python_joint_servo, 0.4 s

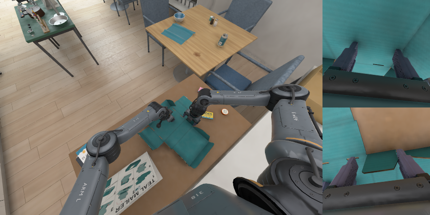R joints 61 63 -95 111 -64 -22 24, 352 -322 44, 0 1 -100, -95 -32 -1, 85. L joints 64 -12 -105 56 -46 -13 81, 449 -205 19, 12 -35 -93, 95 32 0, 76. Torso joints 476. Base. Camera 215 -25 807, 38 -18 -91, -42 -91 0
right.servo_j([1.062, 1.104, -1.656, 1.934, -1.116, -0.389, 0.416])
right.gripper.move(0.085)
left.servo_j([1.122, -0.209, -1.827, 0.974, -0.800, -0.232, 1.414])
left.gripper.move(0.076)
torso.move(0.476)
base.move(0.000, 0.000, 0.000)

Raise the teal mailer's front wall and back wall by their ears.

right.servo_j([1.088, 1.106, -1.637, 1.948, -1.159, -0.370, 0.437])
left.servo_j([1.101, -0.219, -1.843, 0.936, -0.774, -0.220, 1.392])
torso.move(0.475)
